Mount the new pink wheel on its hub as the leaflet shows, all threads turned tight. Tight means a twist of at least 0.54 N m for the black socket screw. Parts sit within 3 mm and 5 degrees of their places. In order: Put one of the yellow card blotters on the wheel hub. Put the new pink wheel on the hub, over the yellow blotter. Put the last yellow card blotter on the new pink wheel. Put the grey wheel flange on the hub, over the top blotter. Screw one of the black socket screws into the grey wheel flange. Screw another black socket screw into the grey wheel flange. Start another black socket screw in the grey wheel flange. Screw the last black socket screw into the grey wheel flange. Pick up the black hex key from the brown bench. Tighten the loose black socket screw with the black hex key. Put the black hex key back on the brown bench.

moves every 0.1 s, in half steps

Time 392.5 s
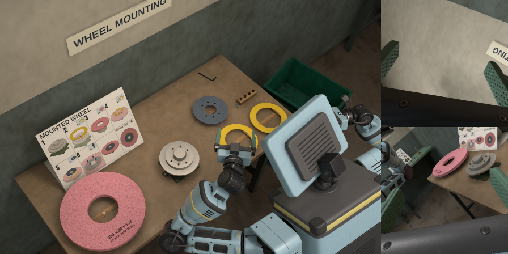C554 R644850506402508483487537592110e748903499 L561817470514507599401510514110e509872392

hold
E491505
E471516
E451527
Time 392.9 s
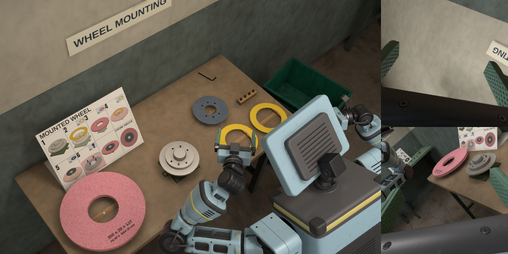C554 R644850506402508483487537592110e748903499 L561817470514507599401510514110e509872392

E445530
E459522
hold
hold
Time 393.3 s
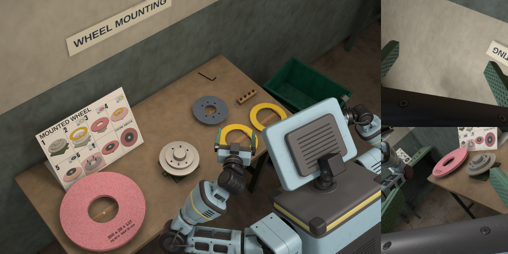C554 R644850506402508483487537592110e748903499 L561817470514507599401510514110e509872392

hold
hold
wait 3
B501502500
B503505501
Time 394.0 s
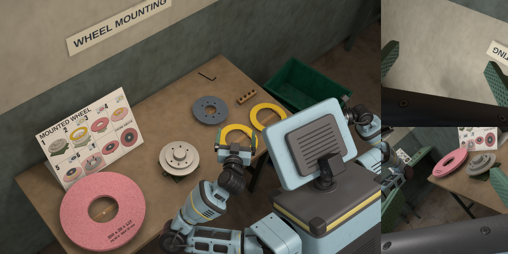C554 R644850506402507483487537592110e748903499 L560817470514507599401510514110e508872392

B504509502
B506514503
B508517504
B510520505
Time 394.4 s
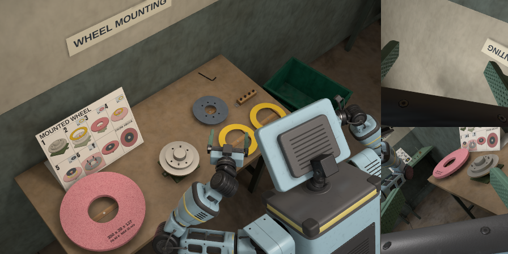C554 R636849505402508482486537592110e741903499 L553817468513507599401510513110e503872390

B511524506
B513527506
B514529507
B515532507
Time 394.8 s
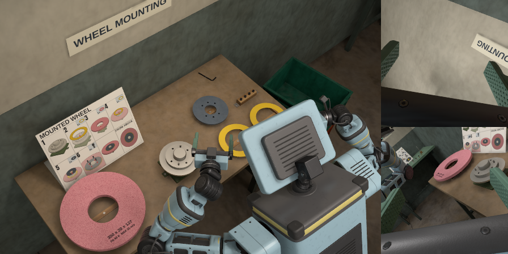C554 R621850503402508480484537592110e726903499 L538817465511507599401510511110e490872386

B516534508
B516536508
B517537509
B518538509
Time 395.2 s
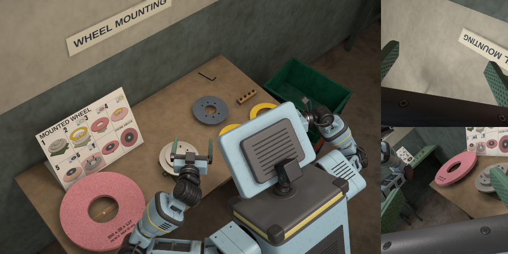C554 R601849500403508477482537591110e707903498 L519817459509507599401510508110e474872379

B518538509
B518539509
B518539509
B518538509
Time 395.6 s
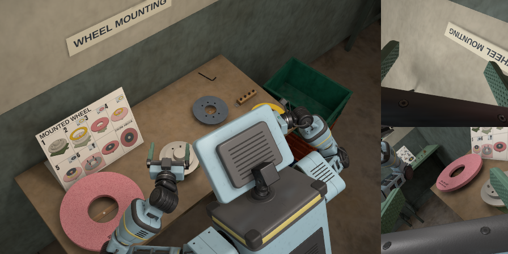C554 R580850496404508475479537591110e686903497 L499817453506507600401510505110e456872372

B517536508
B517535508
B516534508
B515532508
